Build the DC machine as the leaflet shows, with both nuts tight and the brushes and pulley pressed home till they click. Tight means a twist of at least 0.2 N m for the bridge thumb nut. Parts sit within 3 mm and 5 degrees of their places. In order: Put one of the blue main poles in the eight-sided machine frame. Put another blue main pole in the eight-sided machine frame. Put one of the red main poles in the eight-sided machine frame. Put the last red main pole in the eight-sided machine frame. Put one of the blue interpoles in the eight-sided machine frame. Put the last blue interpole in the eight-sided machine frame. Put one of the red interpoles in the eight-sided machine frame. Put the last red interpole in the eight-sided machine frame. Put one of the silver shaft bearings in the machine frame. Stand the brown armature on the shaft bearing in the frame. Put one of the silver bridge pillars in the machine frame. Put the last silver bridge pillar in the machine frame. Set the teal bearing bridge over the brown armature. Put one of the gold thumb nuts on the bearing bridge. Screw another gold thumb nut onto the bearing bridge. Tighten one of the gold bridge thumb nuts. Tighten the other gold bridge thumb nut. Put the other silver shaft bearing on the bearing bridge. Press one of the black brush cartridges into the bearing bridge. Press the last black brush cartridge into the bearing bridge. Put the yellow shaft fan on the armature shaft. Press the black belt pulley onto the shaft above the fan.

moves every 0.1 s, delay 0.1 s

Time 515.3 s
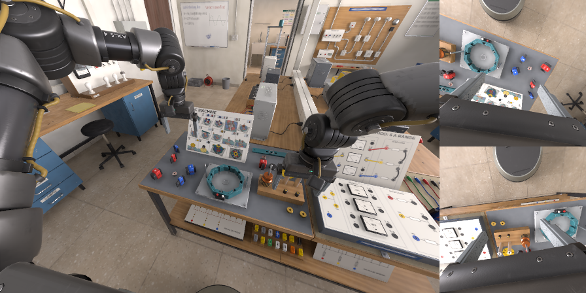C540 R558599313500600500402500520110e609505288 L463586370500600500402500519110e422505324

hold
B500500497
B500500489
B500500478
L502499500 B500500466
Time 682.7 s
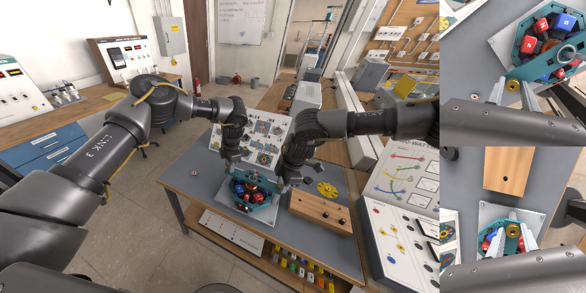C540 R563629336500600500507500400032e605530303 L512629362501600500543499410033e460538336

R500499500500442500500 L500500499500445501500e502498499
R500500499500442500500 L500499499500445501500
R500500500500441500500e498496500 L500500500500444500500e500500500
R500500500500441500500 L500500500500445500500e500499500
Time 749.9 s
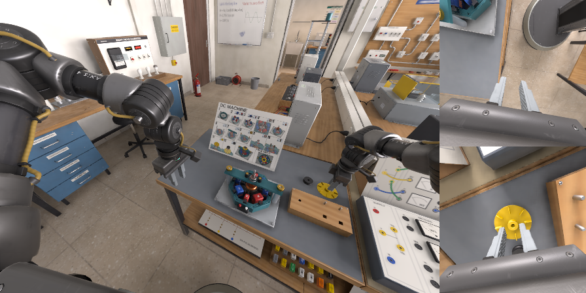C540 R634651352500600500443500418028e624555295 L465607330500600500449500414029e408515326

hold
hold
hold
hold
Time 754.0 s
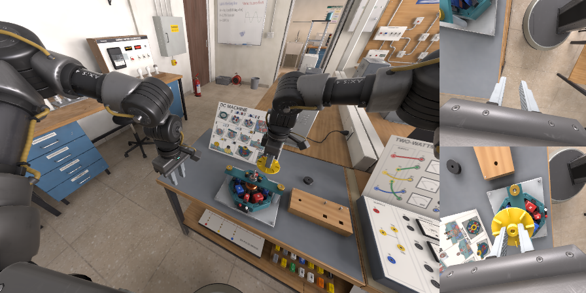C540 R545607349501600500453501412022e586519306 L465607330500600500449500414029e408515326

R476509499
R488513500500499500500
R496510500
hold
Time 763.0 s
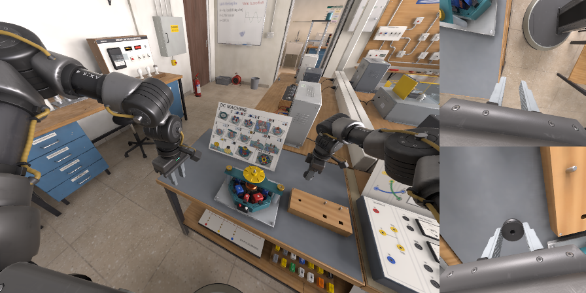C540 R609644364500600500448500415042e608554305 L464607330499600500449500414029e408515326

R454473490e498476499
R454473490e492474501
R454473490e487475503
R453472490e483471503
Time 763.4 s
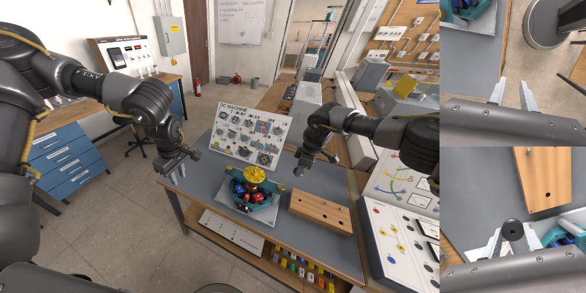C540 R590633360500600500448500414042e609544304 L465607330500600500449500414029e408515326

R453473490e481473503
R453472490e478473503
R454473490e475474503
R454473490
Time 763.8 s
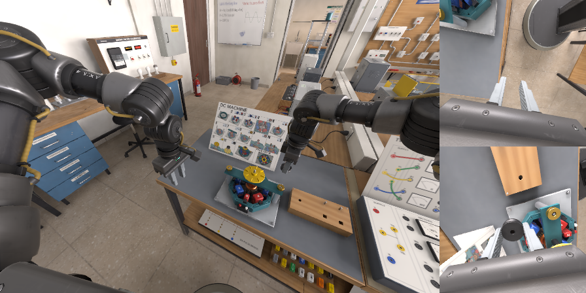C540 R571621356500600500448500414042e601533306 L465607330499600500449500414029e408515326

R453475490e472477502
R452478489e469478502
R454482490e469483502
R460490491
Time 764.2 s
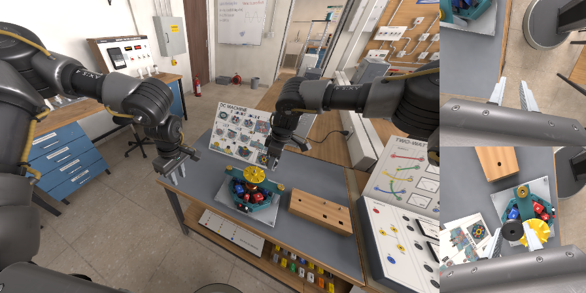C540 R552611352500600500448500415042e589523306 L465607330499600500449500414029e408515326

R468498493
R481507496
R491512499
R497509500
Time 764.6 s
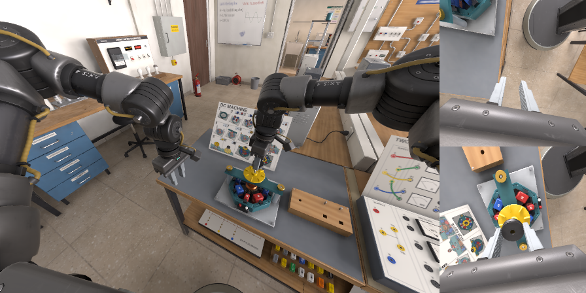C540 R539609349500600500448500414042e581522308 L465607330500600500449500414029e408515326

hold
hold
R500503499
R500506499
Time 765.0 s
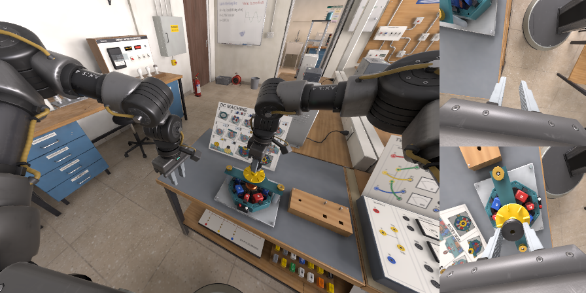C540 R537612349500600500448500414042e581524309 L465607330500600500449500414029e408515326

R501508500
R501507500501500500500
R500506500
R500505499
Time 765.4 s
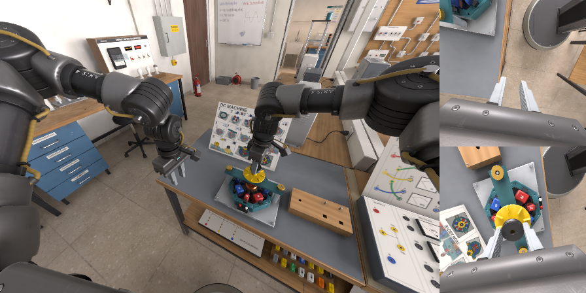C540 R538614349500600500448500414042e581525309 L465607330500600500449500414029e408515326

R500507499
R500510500
R500511500
R500509500
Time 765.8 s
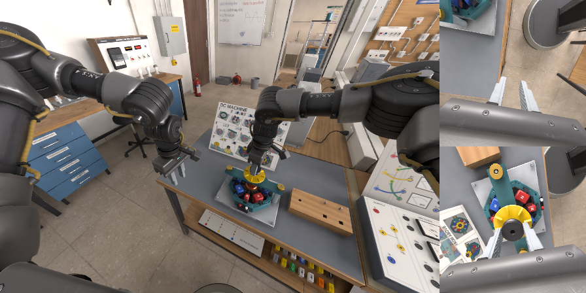C540 R538617349500600501448501414042e582527310 L465607330500600500449500414029e408515326

R500508499
R500510499
R501511500
R501510500
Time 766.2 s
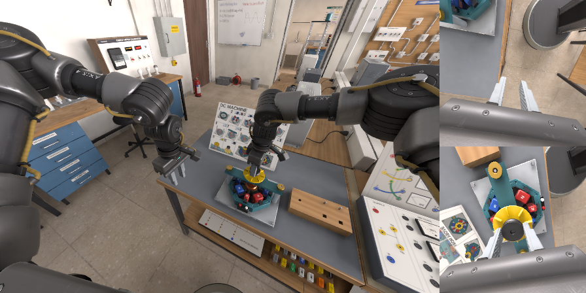C540 R538619349500600502448501414042e582529311 L465607330500600500449500414029e408515327

R501507500
R501503500
R501500500
R501497499
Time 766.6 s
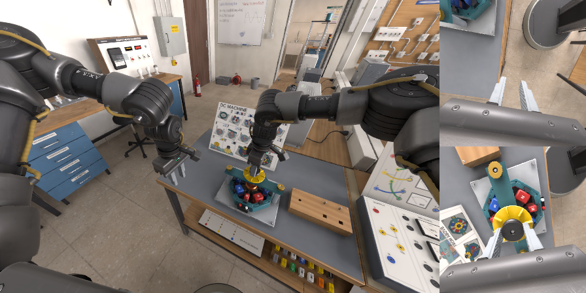C540 R537619349500600501448501414042e582528310 L465607330500600500449500414029e408515326

R500496499
hold
hold
R500496499500500500512
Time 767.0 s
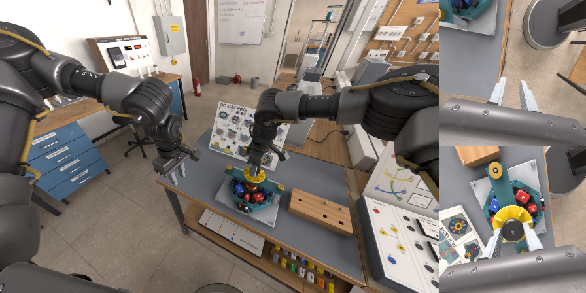C540 R537619349500600501448500414042e581528310 L465607329500600500449500414029e408515325

hold
hold
hold
hold
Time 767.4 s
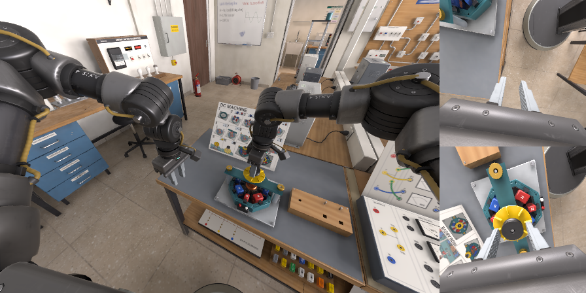C540 R537618349500600501448500414054e582528310 L465607330500600500449500414029e408515326

hold
hold
hold
R500492500
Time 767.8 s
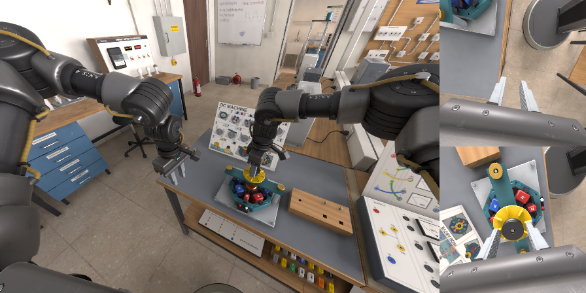C540 R537618349500600501448500414054e581528310 L465607330500600500449500414029e408515326

R501483499e500485495
R506475496
R512474490
R522480482
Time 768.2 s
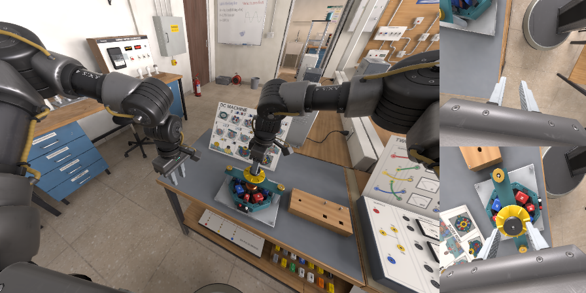C540 R539611348500600501448501414054e582523308 L465607330500600500449500414029e408515326

R533490474
R540498468
R543500466
R544500464e548495475
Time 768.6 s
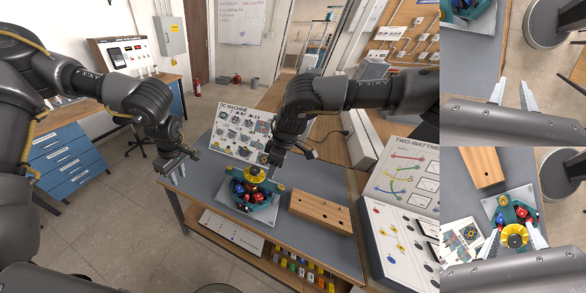C540 R552607337500600501448501414054e597519302 L465607330500600500449500414029e408515326

R543501465
R544501464
R544501465
R544501465
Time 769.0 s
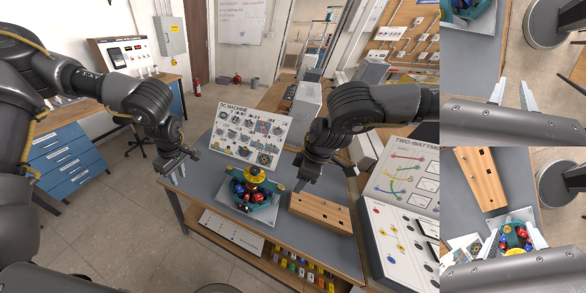C540 R570607322499600501448501414054e617518291 L465607330500600500449500414029e408515326

R544502465499500499500e536496463
R540503468e530492463
R535505472e526498467
R523510481e519506480
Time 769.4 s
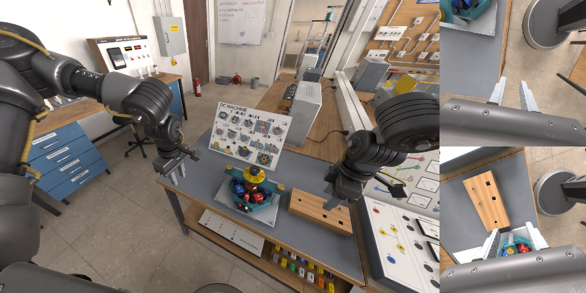C540 R587608309500600501448501414054e632517277 L464607330500600500449500414029e408515326

R513513490
R505510497
R501504499
hold
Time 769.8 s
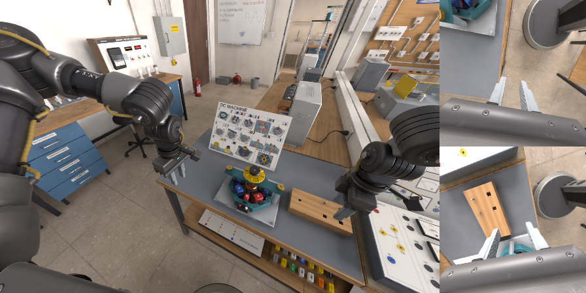C540 R592612305500600501448501414054e638520271 L464607330499600500449500414029e408515326

hold
hold
hold
hold
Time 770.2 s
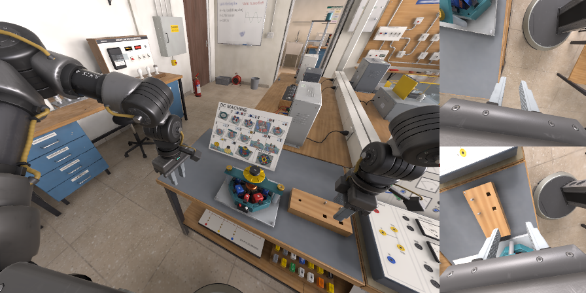C540 R592612305500600501448501414054e638520271 L465607330500600500449500414029e408515326

hold
hold
hold
hold
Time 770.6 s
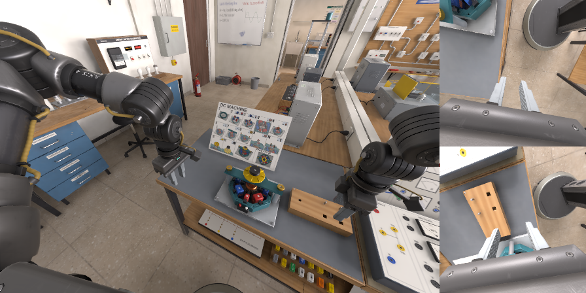C540 R592612305500600500448501414054e638520271 L465607330500600500449500414029e408515326

hold
hold
hold
hold
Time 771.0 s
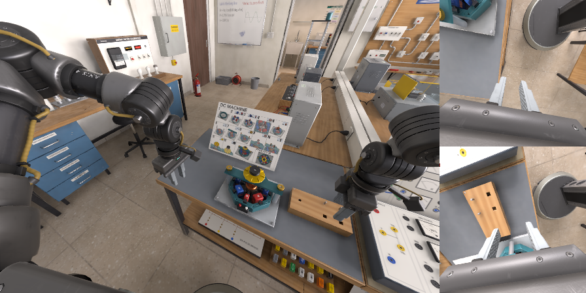C540 R592612305500600500448501414054e638520271 L465607330500600500449500414029e408515326

done
